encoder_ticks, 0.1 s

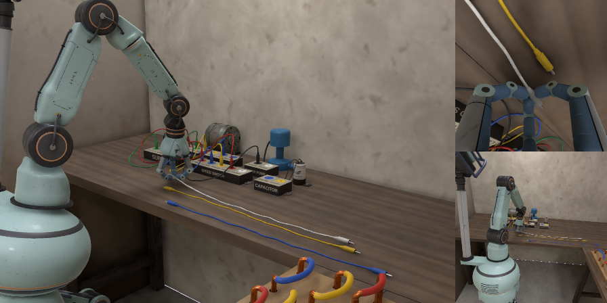R joints 19 10 125 16 37 -148, 340 -95 21, 0 10 -99, -44 90 9, 9, tips 0 -12 130, 12 7 131, -10 1 130. Torso joints 134. Base. Camera -755 -1312 560, 72 64 -26, 67 -75 -1
2264,2158,3472,2231,2467,369,9,0,-12,130,12,7,131,-10,1,130,134,0,0,2048

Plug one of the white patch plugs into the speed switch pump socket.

2265,2150,3469,2228,2477,373,0,0,-9,128,1,0,123,0,1,124,134,0,0,2048
